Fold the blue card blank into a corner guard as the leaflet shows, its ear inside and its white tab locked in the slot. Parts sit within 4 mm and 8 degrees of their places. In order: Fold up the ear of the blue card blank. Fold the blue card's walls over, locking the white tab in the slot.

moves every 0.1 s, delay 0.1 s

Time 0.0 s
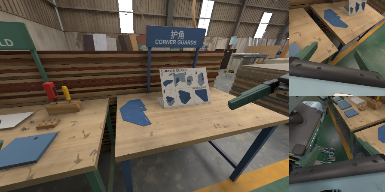C524 R547525281412547494493499600110e625563253 L421540292550554568583495444110e358574232 E509525

hold
B502500504
B507499515
B515498529
B522498543
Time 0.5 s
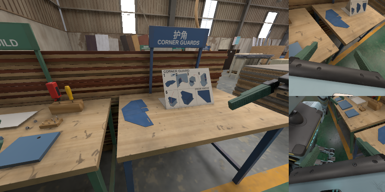C524 R547524281412547494493499600110e626563251 L421540292550554568583495444110e358575233 E509525

B528498554
B532498563
B535498569
B537498572
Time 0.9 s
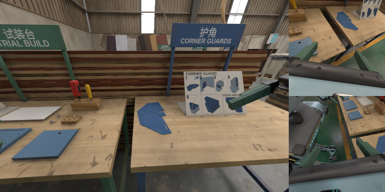C524 R547525281412547494493499600110e626563248 L421540292550554568583495444110e358575234 E509525

B537497572
B534497568
B531498562
B526499552
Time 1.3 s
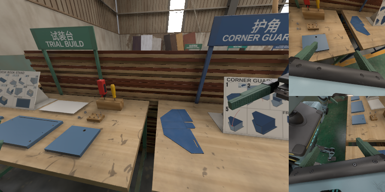C524 R547525281412547494492499600110e626563248 L421540292550554568583495444110e358574233 E509525

B520499541
B514499527
B507499513
hold
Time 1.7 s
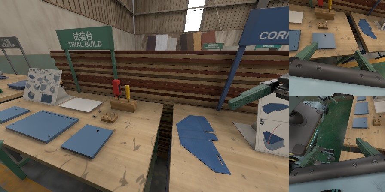C524 R547525281412547494492499600110e625563252 L421540292550554568582495444110e358574232 E509525

hold
hold
hold
hold
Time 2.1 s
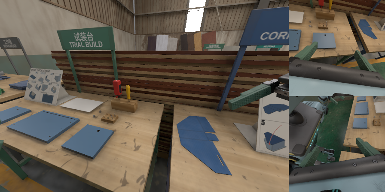C524 R547524281412547494493499600110e625563253 L421540292550554568583495444110e358574232 E509525

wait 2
E496502
E476510
E445522
E415534
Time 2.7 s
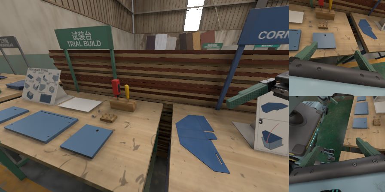C525 R546524282412547492490499599110e624563256 L419540290548554569584495446110e358574228 E507526

E397541
E399541
E421532
E453519
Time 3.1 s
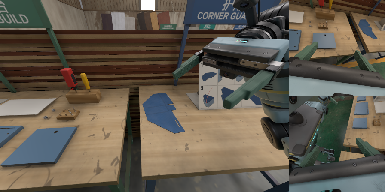C534 R522521296422547459453499588110e605560303 L402536255518554582598495482110e369571174 E485535

hold
hold
hold
hold
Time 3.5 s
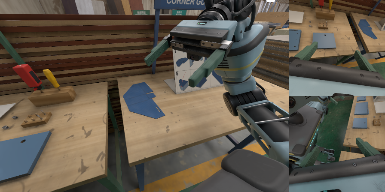C537 R511520299430547447439499579110e592558319 L400535239504554584600495498110e380570154 E476539

hold
hold
R498497501499503498460 L502503506502503497494
R497493503498507495460 L504505513504507495500
R495490505497511492460 L505507519506509492500
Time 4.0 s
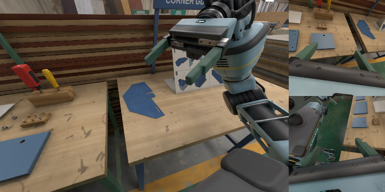C538 R510519299429548448441501581098e591558319 L400536241508552585600492495104e380571154 E476539

R494490507496513491460 L507509522507511490500
R493490508496514491500 L509509525507512490500
R492492510496514491500 L511508526507513490500
R492494512495514491500 L512508528507513489500
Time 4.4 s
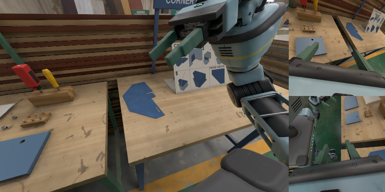C537 R508514302427555459459513590051e591549320 L404540251529541586595480477104e382576155 E476539

R492496513496515491500 L515507529507513489500
R492498514496515491500 L519506531506513489500
R493500515496515492500 L521505533505513490500
R494502515497513493500 L521504529503510492500e486477511
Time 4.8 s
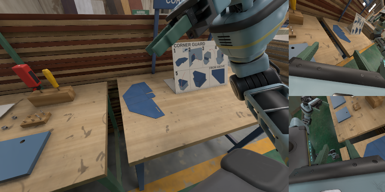C537 R504513308428563471482524596051e590542321 L411543264552527581584468456104e381577159 E476539

R496504513498510495500 L520502525501508493500e486474510
R496504511499508496500 L519501522501507494500e487476514
R496505512499509496500 L520501521501505496500e489479519
R496506513498509496500 L520501520499504497500e491491524
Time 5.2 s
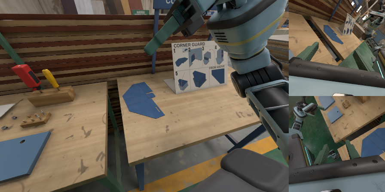C537 R502515314429568480499527596051e589538321 L419544276564519574574461446104e375567165 E476539

R497506513498509496500 L521499519498504498500e494507532
R497508514499509495500 L522499520498503498500e499520541
R496512518499511494500 L528499524497503500500e501521549
R495517524498514494500 L537499528495502501500e501511557
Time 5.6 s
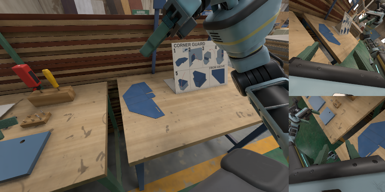C537 R500518320432573488515529594051e589537321 L429544285569519570570457443104e372569178 E476539

R497522528498516494500 L542499530493501503500
R499524529499517494500 L542501528492500505500
R500527531499517494500 L542502527491498507500
R502531532500517494500 L542504526491496508500
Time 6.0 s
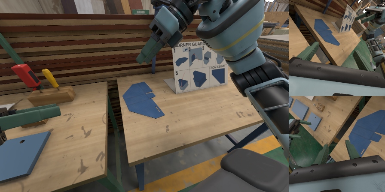C538 R499528332438579502540529587051e589537321 L448544298569530566571455446104e374570204 E476539

R505535532501517495500 L542508526492495510500
R507537531502516495500 L541512525492495512500
R510539532502517496500 L540516525493495514500
R513540532503517496500 L538520526495495515500
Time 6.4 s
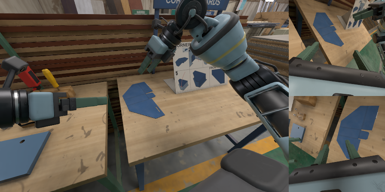C537 R501543347447583518563524574051e591541321 L466548309558549565582461457104e382564230 E476539

R516541530504517496500 L534526526497495516500
R518540528505517497500 L530531525500495516500
R520540526506516498500e517512492 L525535524502496516500
R522539524506515498500 L521537523504498515500
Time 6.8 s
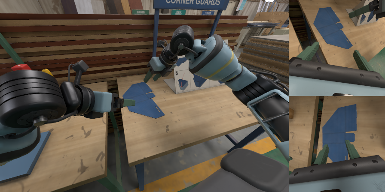C538 R509561360458584535581516556051e597548319 L481560320539563567591481464104e396559250 E476539

R520531519506513498500 L515533519505499512500
R516524514505510498500 L510527514504500510500e513505509
R509513507503505499500 L505515508503500506500e507501505
R503505502501502500500
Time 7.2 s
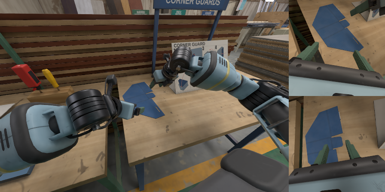C538 R517574367468582548590510542051e603553315 L487573328527564572594500465104e405561256 E476539

hold
L499500499
hold
hold
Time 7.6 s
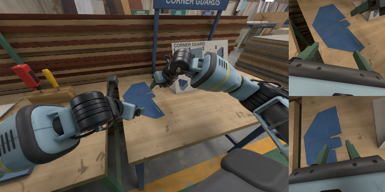C537 R517575368468581549590510542051e603553315 L487574328526564572594500465104e406561257 E476539

R498505504 L500500500
R495511507
R492517509
R492520510
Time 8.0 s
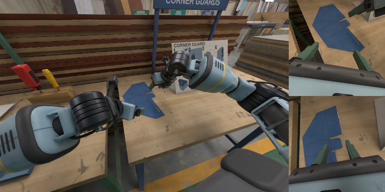C538 R515578370468581549590510542051e602554315 L487574328526564572594500465104e406561257 E476539

R492521509
R493520507
R495518504
R496514502
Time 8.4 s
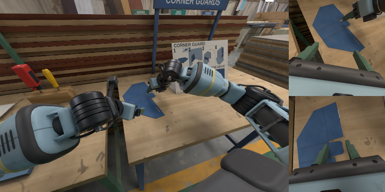C538 R512587373468582549590510542051e599558316 L487574328526564572594500465104e406561257 E476539

R498509501
R498506500
R494503497
R488502494
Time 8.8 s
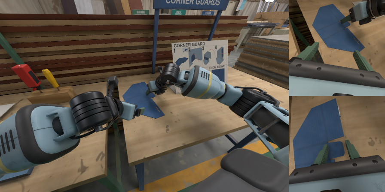C537 R511590374469581549590510541051e598560316 L487574328526564572594500465104e406561257 E476539

R482502491e489499505
R479502490
R480502491
R483502492
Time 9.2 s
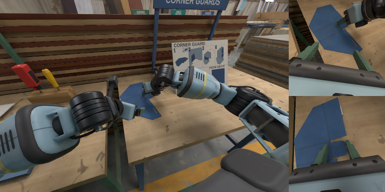C537 R504590370469581549591509541051e594560318 L487574328526564572594500465104e406561257 E476539

R489502496
hold
hold
hold
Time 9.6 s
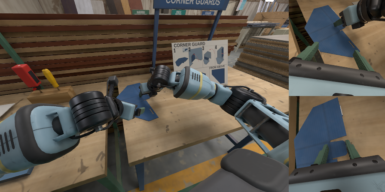C537 R501590369469581549591509541051e590560319 L487574328526564572594500465104e406561257 E476539

R499502499 L501506504
R500502499 L503512508
R501501498 L505518510
L506521511
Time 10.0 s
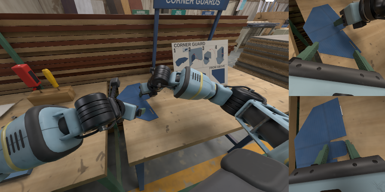C537 R501590369469581549590510542051e591560319 L488577331526564572594500465104e407563257 E476539

R502501498 L506521510
R503501498 L505519509
L503517507
R502501499 L502514504
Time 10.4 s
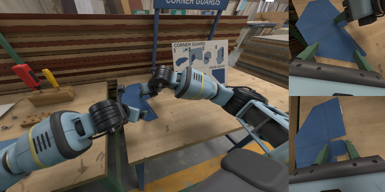C537 R502590368468581549590510542050e592560319 L490586335526564572594500465104e410568258 E476539

R502501499 L501510502
L501508501
R501502499 L500508500
R501503500 L499510500e499501499
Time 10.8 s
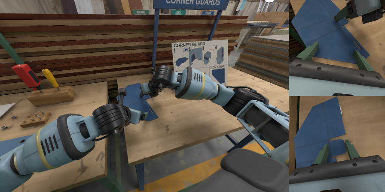C537 R502590368468581549590510542051e592561319 L491589336527563573594500465104e411570257 E476539

L499511500
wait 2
R500502500
R499501499
R498501498
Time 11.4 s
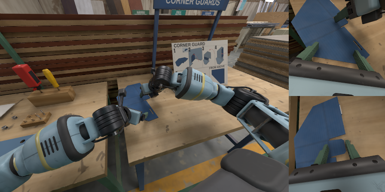C537 R502590368468581549590510542051e592561319 L491589336527562573594500465104e411570257 E476539

R497500498
R497498499
R498495500
R497491500
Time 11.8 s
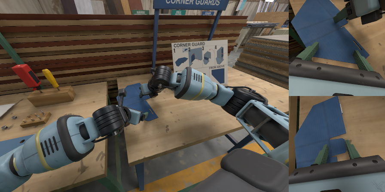C537 R502590367469581549590510542051e591561319 L491589336527562573594500465104e410570257 E476539

R496489499
R494488499
R493488498
R491488497
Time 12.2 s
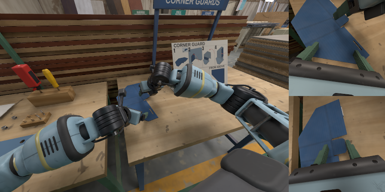C537 R501586367469582549591509541051e590559320 L491589336527562573594500465104e410570257 E476539

R491489497
R497492500
R505498504
R510508506
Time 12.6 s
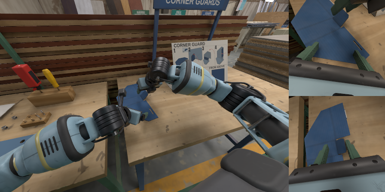C537 R499581366469582549590510542051e588557321 L491589336527562573594500465104e410570257 E476539

R510518506
R506519504
R502514502
R500508500
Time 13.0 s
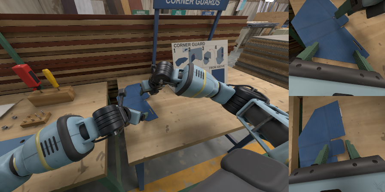C537 R502587368468581549590510542051e592560319 L491589336527562573594500465104e410570257 E476539

hold
hold
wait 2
R499501502
hold
